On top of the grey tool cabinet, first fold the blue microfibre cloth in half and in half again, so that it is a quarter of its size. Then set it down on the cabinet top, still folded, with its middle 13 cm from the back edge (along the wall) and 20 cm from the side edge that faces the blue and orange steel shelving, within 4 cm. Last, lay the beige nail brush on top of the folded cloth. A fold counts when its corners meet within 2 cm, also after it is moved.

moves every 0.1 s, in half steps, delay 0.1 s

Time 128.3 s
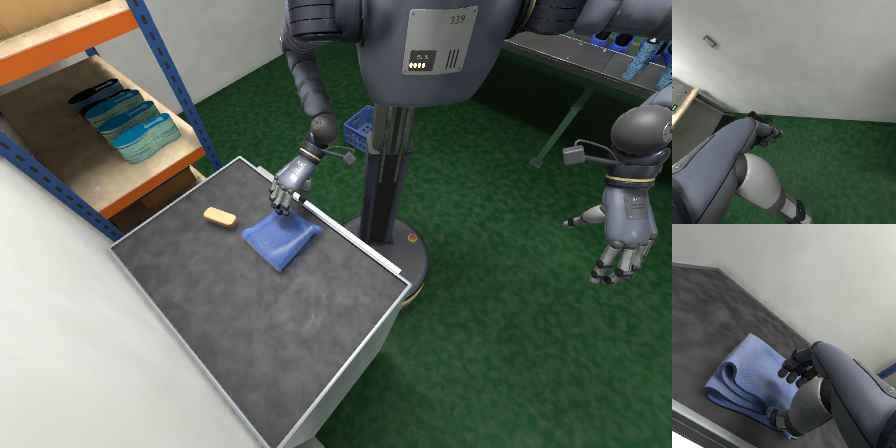C557 R467667369478594475439467428040t515519624i521574626m504574625r488575622l472577610e471614476 L613631316500600500496500600096t515512623i521394624m504394625r487393622l472396602e679565384

R504500470505500496500
R502498485
R501498496
hold
hold
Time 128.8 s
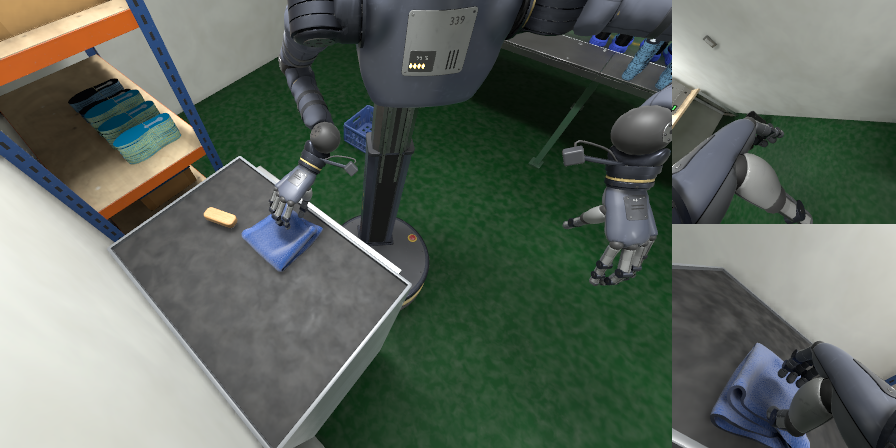C557 R468666362480595478439470427040t515519624i521574626m504574625r488575622l472577610e469622469 L613631316500600500496500600096t515512623i521394624m504394625r487393622l472396602e679566384

R504518501510502491500
R509534502520502482500
R508536500518502483500
R504530501509500489500
R502518501505500496500
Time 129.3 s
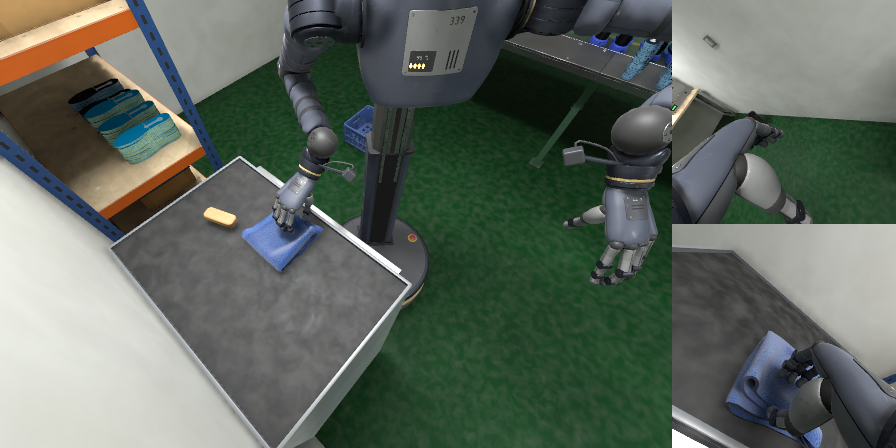C557 R470673363490599488435484425040t515519624i521574626m504574625r488575622l472577610e468625466 L613631316500600500496500600096t515512623i521394624m504394625r487393622l472396602e679566384

R501508502502500499500
hold
hold
hold
R498502499t500504500i500495500m500496500r500496500l500498500
